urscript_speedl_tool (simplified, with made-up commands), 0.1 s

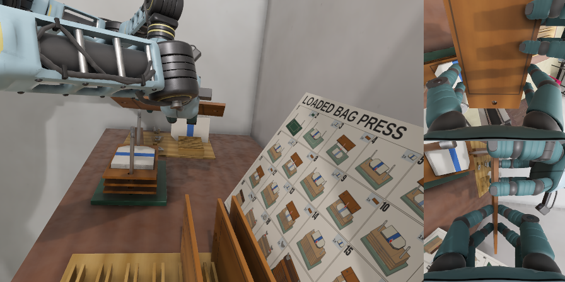R -43 103 621, 3 32 95, 0 -95 32, 1, tips 19 -7 130, 19 10 131, -19 10 131, -19 -7 131. L -115 114 668, 0 93 -38, -2 -38 -93, 107, tips 19 61 131, 19 -62 131, -19 -62 131, -19 61 131. Base. Camera 333, 3 27 96, 100 -10 0

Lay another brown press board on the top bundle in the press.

right: speedl(in_tool([0.000, 0.000, 0.000, 0.00, 0.00, 0.00]), a=5)
right: rq_move(233)
right: set_thumb([0.000, -0.051, 0.003])
right: set_index([0.000, 0.052, 0.003])
right: set_middle([0.000, 0.047, 0.003])
right: set_ring([0.000, -0.057, 0.003])
left: speedl(in_tool([0.000, 0.000, 0.000, 0.00, 0.00, 0.00]), a=5)
left: rq_move(45)
left: set_thumb([0.000, 0.000, 0.000])
left: set_index([0.000, 0.000, 0.000])
left: set_middle([0.000, 0.000, 0.000])
left: set_ring([0.000, 0.000, 0.000])
set_base([0.000, 0.000, 0.00])
